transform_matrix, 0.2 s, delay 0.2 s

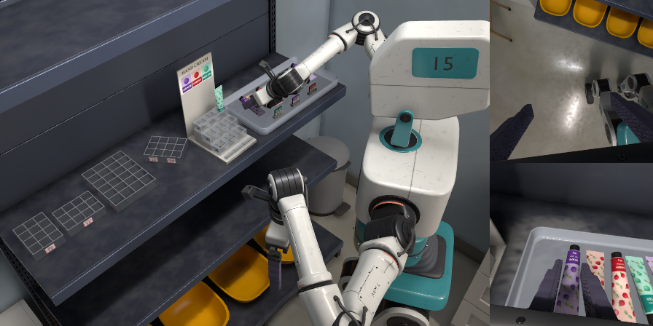R 577 -308 1025, 63 -33 -70, -46 -89 0, 31. L 269 331 1106, 0 0 -100, 0 -100 0, 128. Base. Camera 93 974 2079, 27 -66 -70, -94 -33 -4
right matrix: 0.621 -0.463 0.633 0.577 -0.324 -0.886 -0.331 -0.308 0.714 0.000 -0.700 1.025; gripper: 0.031
left matrix: 1.000 0.001 0.001 0.269 0.001 -1.000 -0.001 0.331 0.001 0.001 -1.000 1.106; gripper: 0.128
base: 0.000 0.000 0.000

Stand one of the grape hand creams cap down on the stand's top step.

right matrix: 0.621 -0.462 0.633 0.578 -0.324 -0.887 -0.330 -0.308 0.714 0.000 -0.700 1.024; gripper: 0.020
left matrix: 1.000 0.002 0.001 0.269 0.002 -1.000 -0.001 0.331 0.001 0.001 -1.000 1.106
